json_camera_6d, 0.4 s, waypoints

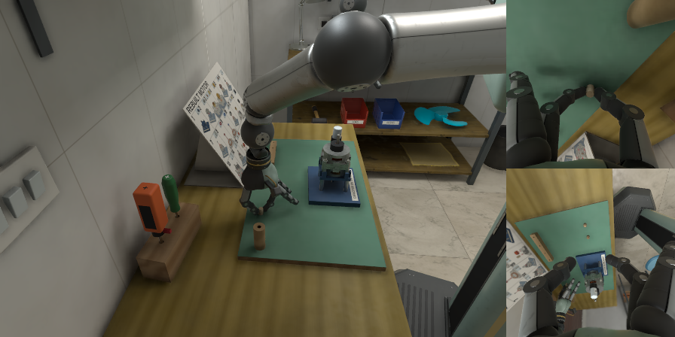R 286 -261 1007, 0 90 43, 97 11 -23, 45, tips 0 -32 145, 23 102 129, 0 31 147, -23 103 129. L 20 107 855, 4 81 58, -92 26 -29, 10, tips 0 14 145, 23 -95 136, 0 -14 147, -23 -97 134. Base. Camera 1459, -4 -82 -58
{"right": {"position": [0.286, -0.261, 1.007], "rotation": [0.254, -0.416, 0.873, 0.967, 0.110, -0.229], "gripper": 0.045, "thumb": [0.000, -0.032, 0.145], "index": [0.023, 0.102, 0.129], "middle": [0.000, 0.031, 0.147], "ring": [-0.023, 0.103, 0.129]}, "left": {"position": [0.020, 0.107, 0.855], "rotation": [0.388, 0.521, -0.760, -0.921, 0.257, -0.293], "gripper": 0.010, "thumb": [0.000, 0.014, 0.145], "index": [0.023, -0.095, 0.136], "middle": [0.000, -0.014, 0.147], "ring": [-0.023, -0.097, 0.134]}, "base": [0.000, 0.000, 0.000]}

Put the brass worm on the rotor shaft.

{"right": {"position": [0.286, -0.261, 1.007], "rotation": [0.254, -0.416, 0.873, 0.967, 0.110, -0.229], "gripper": 0.045, "thumb": [0.000, -0.032, 0.144], "index": [0.023, 0.102, 0.130], "middle": [0.000, 0.030, 0.146], "ring": [-0.023, 0.103, 0.129]}, "left": {"position": [0.023, 0.080, 0.839], "rotation": [0.396, 0.524, -0.754, -0.918, 0.259, -0.302], "gripper": 0.000, "thumb": [0.000, 0.012, 0.144], "index": [0.023, -0.099, 0.132], "middle": [0.000, -0.011, 0.146], "ring": [-0.023, -0.095, 0.135]}, "base": [0.000, 0.000, 0.000]}
